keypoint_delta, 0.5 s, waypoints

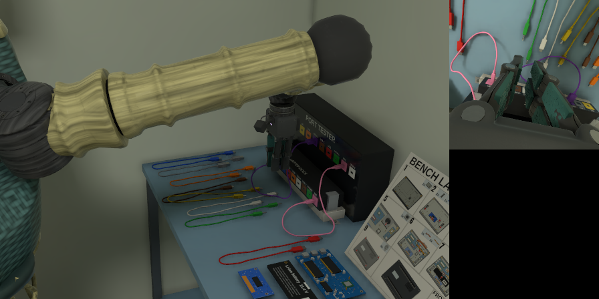R 156 709 1337, 0 100 0, -35 0 94, 16. Base. Camera 862, 1 45 89, 100 -2 0

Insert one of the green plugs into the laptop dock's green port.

R463608500500500501500500501 B500500500
